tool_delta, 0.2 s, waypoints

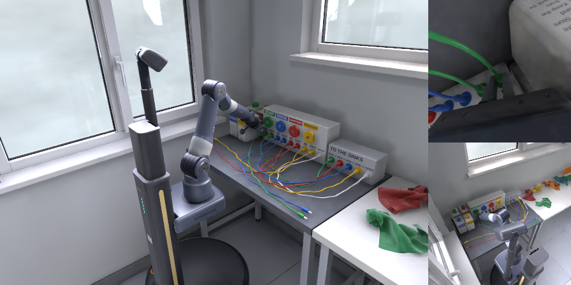R 252 754 1715, 47 72 51, -56 -20 80, 14. Base. Camera 812, -3 42 91, 100 6 0

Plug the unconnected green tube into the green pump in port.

R497500503500500500486 B500500500
